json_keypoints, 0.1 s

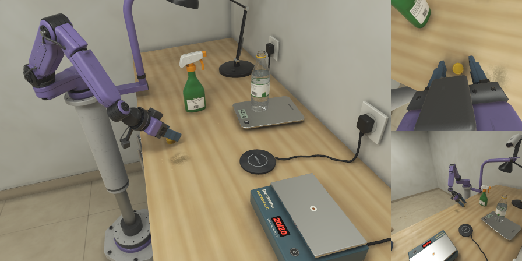R 329 293 935, -33 61 -72, 88 47 0, 57. Camera 1129 261 1493, -81 12 -58, 21 97 -10
{"arm": {"points": [368.5, 219.6, 1020.8, 295.4, 275.3, 934.8, 362.9, 311.4, 934.8]}}

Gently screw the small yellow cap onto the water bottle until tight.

{"arm": {"points": [367.6, 218.9, 1009.0, 294.5, 274.8, 923.0, 362.1, 310.7, 923.0]}}
